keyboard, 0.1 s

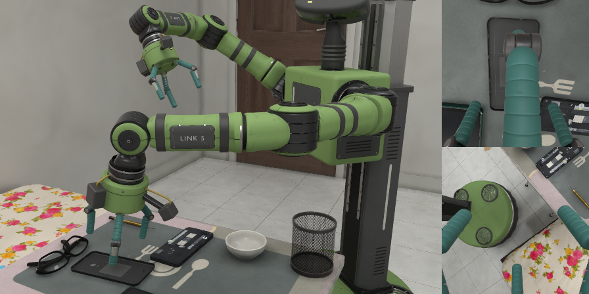R -105 170 1052, 41 81 -41, -61 -9 -78, 102. L -201 394 717, -22 97 10, -15 -13 98, 102. Camera 446, 0 27 96, 100 0 0

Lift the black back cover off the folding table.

-
